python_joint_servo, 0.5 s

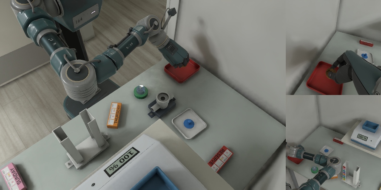R joints 81 15 -90 110 37 -77 117, 502 178 77, 6 47 -88, 99 -13 0, 0, tips 15 36 125, 16 58 126, 6 44 66, -10 42 59, -21 40 53. Torso joints 555. Camera 800 -410 738, -38 43 -82, 75 66 -1
arm.servo_j([1.407, 0.257, -1.569, 1.915, 0.647, -1.339, 2.034])
arm.gripper.move(0.000)
arm.move_thumb(0.015, 0.036, 0.125)
arm.move_index(0.016, 0.058, 0.126)
arm.move_middle(0.006, 0.044, 0.066)
arm.move_ring(-0.010, 0.042, 0.059)
arm.move_little(-0.021, 0.040, 0.053)
torso.move(0.555)

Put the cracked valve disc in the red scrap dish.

arm.servo_j([1.335, 0.224, -1.635, 1.850, 0.548, -1.282, 2.067])
arm.move_thumb(0.016, 0.043, 0.123)
arm.move_index(0.017, 0.051, 0.124)
arm.move_middle(0.006, 0.044, 0.067)
arm.move_ring(-0.010, 0.041, 0.059)
arm.move_little(-0.021, 0.040, 0.054)
torso.move(0.556)
